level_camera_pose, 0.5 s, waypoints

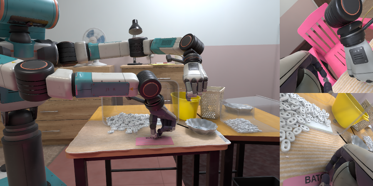R 61 282 672, -8 99 -10, 63 13 77, 0, tips 17 37 104, 19 59 104, 6 36 86, -9 31 79, -18 32 70. L 167 149 666, 0 100 0, 14 0 99, 0, tips 18 -34 104, 18 -61 105, 7 -34 82, -8 -30 74, -18 -31 66. Camera 285, 0 17 99, 100 2 0
R515571418492599490563513577000t500500500i500500500m500500500r500500500l500500500 L542537417500600500514500599000t500500500i500500500m500500500r500500500l500500500

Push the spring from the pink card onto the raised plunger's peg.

R514571417492599490563513577000i500501500m500500499r500500499 Lt500498499i500502499r500500499
